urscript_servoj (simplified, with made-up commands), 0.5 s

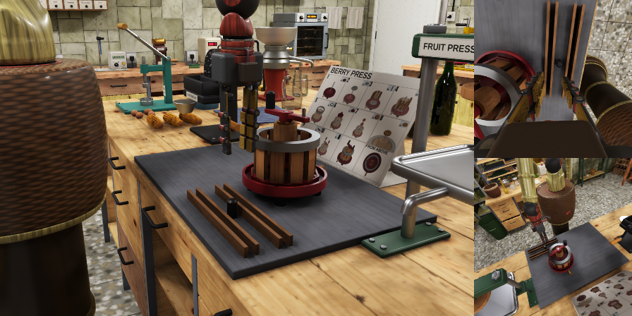R joints 46 18 39 99 1 24 44, 370 -352 995, 0 1 -100, -100 2 0, 37. Torso joints 404. Base. Camera -99 -1048 1234, 53 79 -31, 83 -56 0
servoj([0.8101, 0.3145, 0.6843, 1.7221, 0.0245, 0.4230, 0.7593])
rq_move(184)
set_torso([0.404])
set_base([0.000, 0.000, 0.0000])

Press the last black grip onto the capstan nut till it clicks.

servoj([0.8531, 0.4525, 0.7525, 1.6509, 0.0073, 0.2842, 0.7308])
